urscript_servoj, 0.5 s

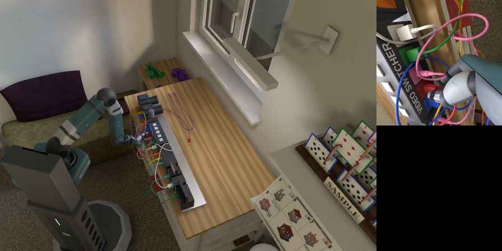R joints 31 59 126 -58 170, 508 -275 835, 91 -41 0, -6 -13 -99, 0, tips 19 37 125, 16 57 125, 7 45 63. Torso joints 679. Base. Camera -648 -793 2351, 65 13 -75, 25 -97 4
servoj([0.5337, 1.0374, 2.1923, -1.0197, 2.9627])
rq_move(255)
set_thumb([0.019, 0.037, 0.125])
set_index([0.016, 0.057, 0.125])
set_middle([0.007, 0.045, 0.063])
set_torso([0.679])
set_base([0.000, 0.000, 0.0000])

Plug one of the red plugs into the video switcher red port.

servoj([0.5367, 1.0377, 2.1746, -1.0075, 2.9807])
set_thumb([0.022, 0.054, 0.118])
set_index([0.019, 0.039, 0.118])
set_base([0.000, 0.000, 0.0004])
